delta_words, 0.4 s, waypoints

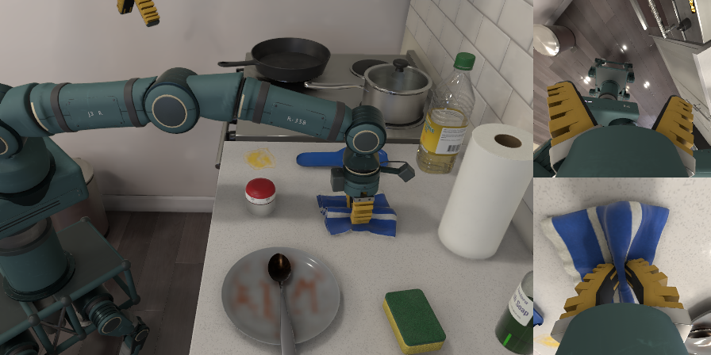R 191 609 661, 7 100 0, 5 0 -100, 8. L -317 373 1111, 0 100 0, 70 0 -72, 87. Camera 1538, 1 62 78, 100 -1 0

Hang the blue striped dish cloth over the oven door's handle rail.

R left 21 up 98 away 19 tipaway 0 close 1 L right 0 open 1
